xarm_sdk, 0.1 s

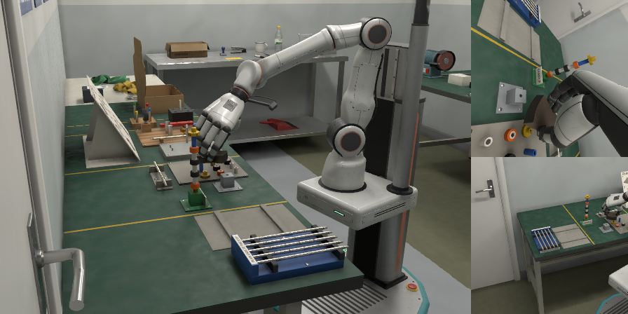R 510 -162 103, 29 -31 -90, 80 60 5, 44, tips 21 32 177, 30 98 178, 5 97 178, -18 90 173, -39 93 155. Base. Camera 1304 1076 600, -55 -77 -33, -81 58 0
arm.set_servo_cartesian([509.9, -161.7, 103.2, 176.9, 25.1, 125.8])
arm.set_gripper_position(274)
arm.move_thumb(20.6, 31.9, 176.9)
arm.move_index(29.6, 97.7, 178.3)
arm.move_middle(5.5, 96.7, 177.9)
arm.move_ring(-17.8, 90.5, 172.6)
arm.move_little(-39.3, 92.8, 155.3)
base.move(0.0, 0.0, 0.0)

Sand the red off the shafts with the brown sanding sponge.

arm.set_servo_cartesian([524.5, -195.9, 102.9, 171.8, 29.4, 128.0])
arm.set_gripper_position(182)
arm.move_thumb(21.3, 37.8, 176.2)
arm.move_index(29.5, 95.1, 178.5)
arm.move_middle(5.6, 94.5, 177.0)
arm.move_ring(-17.9, 91.1, 172.6)
arm.move_little(-39.1, 93.5, 155.3)
base.move(0.1, 0.2, 0.0)
